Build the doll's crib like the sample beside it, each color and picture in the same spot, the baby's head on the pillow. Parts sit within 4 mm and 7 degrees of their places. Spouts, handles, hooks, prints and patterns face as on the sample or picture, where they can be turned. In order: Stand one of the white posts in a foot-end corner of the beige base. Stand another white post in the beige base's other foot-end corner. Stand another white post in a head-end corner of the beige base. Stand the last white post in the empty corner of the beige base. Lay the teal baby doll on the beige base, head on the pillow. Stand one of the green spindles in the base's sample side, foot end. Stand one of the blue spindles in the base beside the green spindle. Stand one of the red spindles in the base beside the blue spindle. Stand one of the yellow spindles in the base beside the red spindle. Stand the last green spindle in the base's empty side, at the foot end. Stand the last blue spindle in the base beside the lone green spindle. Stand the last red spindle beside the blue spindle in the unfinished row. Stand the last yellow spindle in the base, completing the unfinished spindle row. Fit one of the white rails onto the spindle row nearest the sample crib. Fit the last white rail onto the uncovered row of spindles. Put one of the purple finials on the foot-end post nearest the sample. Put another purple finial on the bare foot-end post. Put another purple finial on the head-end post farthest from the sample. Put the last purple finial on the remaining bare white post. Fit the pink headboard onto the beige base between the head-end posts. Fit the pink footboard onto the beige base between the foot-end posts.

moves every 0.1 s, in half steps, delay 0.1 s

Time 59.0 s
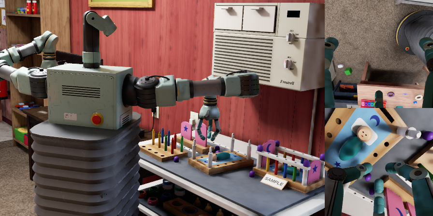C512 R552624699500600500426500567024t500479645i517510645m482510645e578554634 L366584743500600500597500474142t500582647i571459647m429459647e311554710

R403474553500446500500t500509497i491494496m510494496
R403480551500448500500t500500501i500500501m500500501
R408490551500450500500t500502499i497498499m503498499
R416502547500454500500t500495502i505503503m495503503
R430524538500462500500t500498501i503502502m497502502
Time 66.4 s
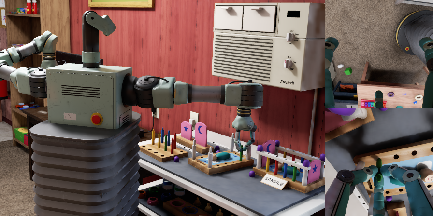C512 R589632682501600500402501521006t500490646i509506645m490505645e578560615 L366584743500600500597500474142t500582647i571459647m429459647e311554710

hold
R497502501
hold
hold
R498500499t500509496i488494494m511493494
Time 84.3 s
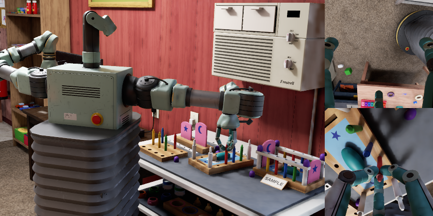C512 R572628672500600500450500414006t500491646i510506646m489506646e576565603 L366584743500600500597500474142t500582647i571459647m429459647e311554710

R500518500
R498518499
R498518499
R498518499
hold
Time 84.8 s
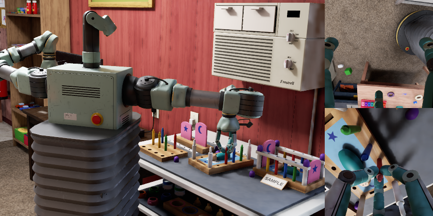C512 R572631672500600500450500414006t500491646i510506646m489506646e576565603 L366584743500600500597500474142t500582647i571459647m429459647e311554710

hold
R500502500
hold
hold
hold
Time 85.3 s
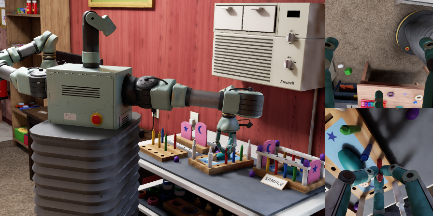C512 R572631672500600500450500414005t500491646i510506646m489506646e576565603 L366584743500600500597500474142t500582647i571459647m429459647e311554710

R497502501
hold
Rt500507496i489495494m511494494
R499498502t500501500i499500500m501500500
R499496502t500499500i501501500m499501500
Rt500498500i502501500m498501500
R499484502t500497499i503502499m497501499
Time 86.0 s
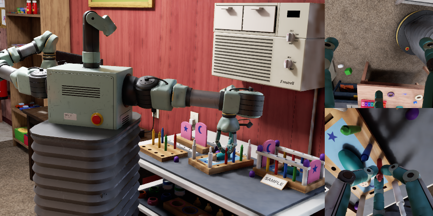C512 R572631672500600500450500414008t500490646i511506646m488507646e576565603 L366584743500600500597500474142t500582647i571459647m429459647e311554710

R497460501t500494500i504502500m496502500
R491438505t500494500
R482428512500502500500t500495501m499501501
R463430526500504500500
R441440545500506500500
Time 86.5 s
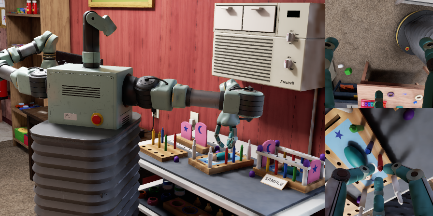C512 R571623673500600500450500414019t500483646i515509646m484509646e576564603 L366584743500600500597500474142t500582647i571459647m429459647e311554710

R418454563500508500500
R400468576500510500500
R389482582499512502500
R384490587499514502500e501442628
R383498586499514502500e495450634
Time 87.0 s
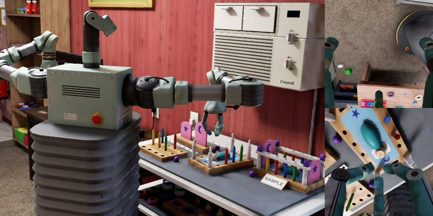C512 R556614684501600500445501417020t500482647i515509646m484509647e579557618 L366584743500600500597500474142t500582647i571459647m429459647e311554710

R382500588500514500500e486456639
R380502587500512500500e476464643
R380504587500512500500
R380504587501512503500
R380506587502514501500
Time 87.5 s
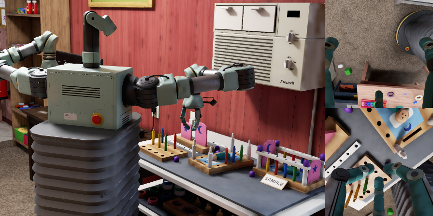C512 R534613701501600499438500422020t500482647i515509646m484509647e575548647 L367584743500600500597500474142t500582647i571459647m429459647e311554710

R380512587501514503500
R383518586502514501500
R389524582502512501500
R399532573502510501500
R417544559500508500500
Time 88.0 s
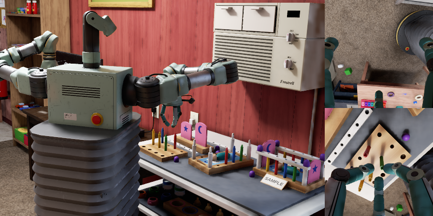C512 R511615718500600500431500428020t500482647i515509646m484509647e564547674 L367584743500600500597500474142t500582647i571459647m429459647e311554710

R439556542500506500500
R464566524
R480572511
R492564503
R496542500e498520504
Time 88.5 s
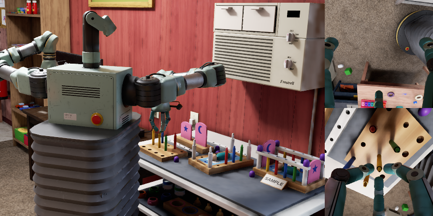C512 R500626727501600499428500431020t500482647i515509646m484509647e555554687 L367584744500600500597500474142t500582647i571459647m429459647e311554710

Re500506500
hold
hold
hold
hold
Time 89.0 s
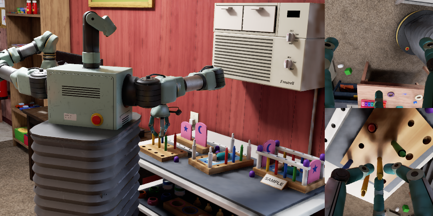C512 R500631727500600500428500431020t500482647i515509646m484509647e555557688 L367584743500600500597500474142t500582647i571459647m429459647e311554710

hold
hold
R499502497
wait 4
R496502498t500505500i496498500m505497500
R496504498
Rt500505500i496498500m505497500
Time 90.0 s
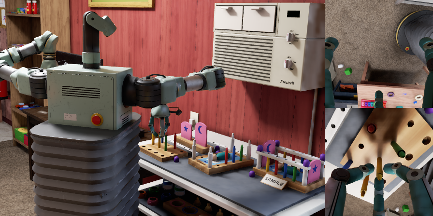C512 R500631727500600500428500430020t500482647i515509646m485509647e555557688 L367584744500600500597500474142t500582647i571459647m429459647e311554710

Rt500505500i496497500m505497500
Rt500505500i496497500m505497500
R498498499t500501499i499499499m502499498
R498480499t500505497i493496496m508495495
R499456497t500510494i488493492m513492491
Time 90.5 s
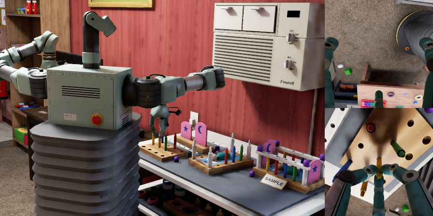C512 R500631727500600500428500430009t500488648i511507647m490506648e555557688 L367584743500600500597500474142t500582647i571459647m429459647e311554710

R502428496t500512493i485492490m516491490
R506410492i485492491
R515402485500498500500
R523402475t500510495i486492492
R535412462500496500500m515491491
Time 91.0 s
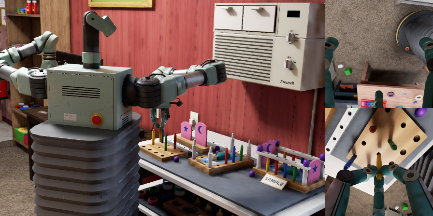C512 R501618726500600500428500430006t500489646i510506646m491505646e556549685 L367584744500600500597500474142t500582647i571459647m429459647e311554710

R546422452500494500500
R559434440500492500500
R571446428500490500500
R584460416500488500500
R593472406498488499500e561488367
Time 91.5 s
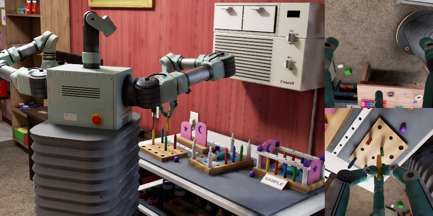C512 R511603716500600500431500427006t500489646i510506646m491505646e564541672 L367584744500600500597500474142t500582647i571459647m429459647e311554710

R599484400498488499500
R600494398498486499500
R602504399498486499500
R600510398500486500500
R599518400500486500500
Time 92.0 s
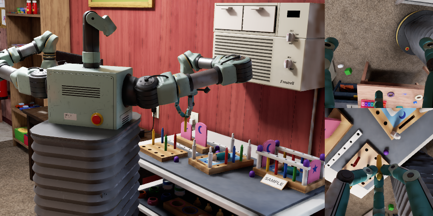C512 R530599698500600500438500422006t500489646i510506646m491505646e575542645 L367584743500600500597500474142t500582647i571459647m429459647e311554710

R599526400498488499500
R598536404498488499500
R594544407498488499500
R584556416499488497500
R571566428499490497500
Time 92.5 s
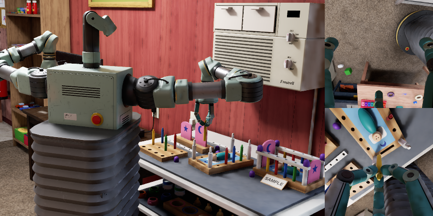C512 R548603680500600500444500417006t500489646i510506646m491505646e578555616 L367584743500600500597500474142t500582647i571459647m429459647e311554710

R556576443499492497500
R542582457498494499500
R527582472
R516576483e490524468
R506554492e493520484
